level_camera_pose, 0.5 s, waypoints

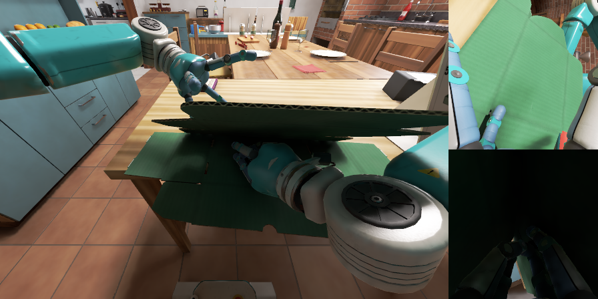R 42 216 226, -40 38 84, -57 61 -55, 0, tips 0 10 114, 15 0 129, 0 16 131, -18 0 131. L 1 137 274, 73 40 -55, 62 -72 30, 126, tips 0 97 106, 96 0 109, 0 -45 124, -101 0 104. Base. Head 0 43. Camera 1011, 0 68 73, 100 0 0
R510554306460538584443561445000t500500500i500500500m500500500r500500500 L500534319573540445562428530126t500500500i500500500m500500500r500500500 B500500500 E500500

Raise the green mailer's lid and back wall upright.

R511556307461540583444561445000t500507495i514500503m500509499 L502537320574542447563428530126t500501499i506500494m500485497r499500499
